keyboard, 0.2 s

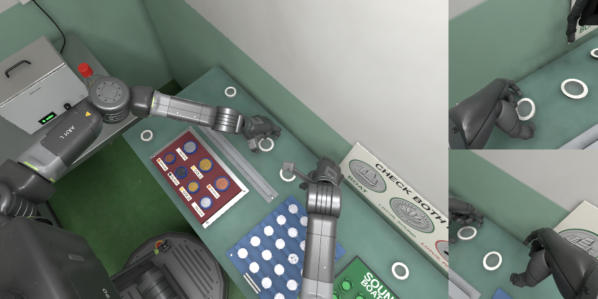R 177 829 267, -18 97 16, 65 0 76, 48, tips 15 4 124, 15 90 124, 6 43 74, -10 40 66, -21 39 59. L 59 902 403, 14 97 -21, -82 0 -57, 43, tips 15 -7 122, 15 -86 120, 6 -44 74, -10 -40 66, -21 -39 59. Base. Camera 911, -8 92 39, 100 9 0

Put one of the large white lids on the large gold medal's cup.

L> a1 f8 x4 thumb 0 -1 -2 index 0 3 -4
